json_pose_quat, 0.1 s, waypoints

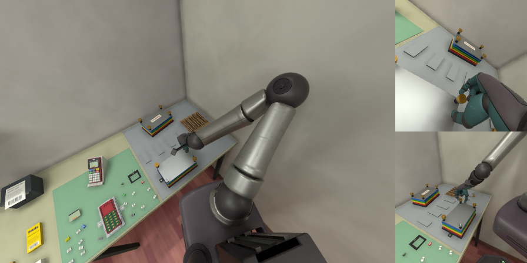R 415 99 961, 0 0 -100, 95 31 0, 24, tips 15 20 124, 16 74 126, 7 44 74, -10 40 66, -22 39 60. Base. Camera 13 134 1639, 58 -17 -80, -28 -96 0
{"arm": {"position": [0.415, 0.099, 0.961], "rotation": [0.000, -0.588, -0.809, -0.001], "gripper": 0.024, "thumb": [0.015, 0.020, 0.124], "index": [0.016, 0.074, 0.126], "middle": [0.007, 0.044, 0.074], "ring": [-0.010, 0.040, 0.066], "little": [-0.022, 0.039, 0.060]}, "base": [0.000, 0.000, 0.000]}

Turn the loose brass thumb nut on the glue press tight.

{"arm": {"position": [0.394, 0.072, 0.960], "rotation": [0.002, -0.591, -0.807, 0.004], "index": [0.015, 0.075, 0.126], "ring": [-0.010, 0.040, 0.065], "little": [-0.021, 0.039, 0.060]}, "base": [0.000, 0.000, -0.001]}
